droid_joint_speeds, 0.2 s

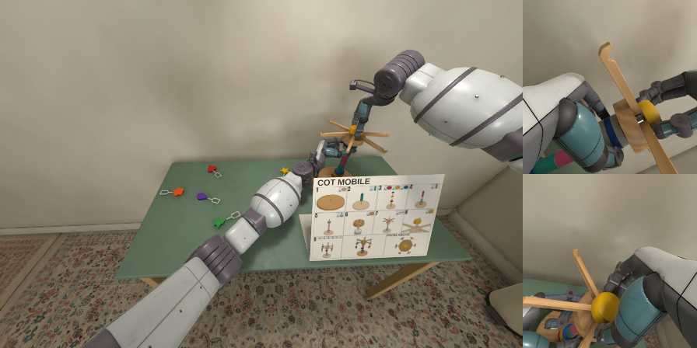R joints 102 57 -61 94 50 -84 55, 846 -418 298, -1 -1 -100, 91 -41 0, 55, tips 22 19 153, 34 95 154, 9 94 154. L joints 71 -8 -48 61 124 -7 -4, 845 -406 215, 1 -99 14, -100 -1 0, 30, tips 21 -24 153, 21 -93 155, 9 -56 78. Torso joints 409. Base. Head -2 43. Camera 227 -5 645, 73 -3 -69, -4 -100 0

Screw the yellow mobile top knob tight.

[0.01, 0.21, -0.02, -0.20, 1.01, 0.85, -1.86, 0.48, 0.000, -0.005, 0.000, 0.000, 0.005, 0.000, 0.000, 0.007, -0.001, 0.01, 0.00, -0.02, 0.01, 0.00, 0.02, 0.01, 0.88, 0.000, 0.000, 0.000, 0.000, 0.000, 0.000, 0.000, 0.000, 0.000, -0.001, 0.000, 0.000, 0.00, 0.00, 0.00]
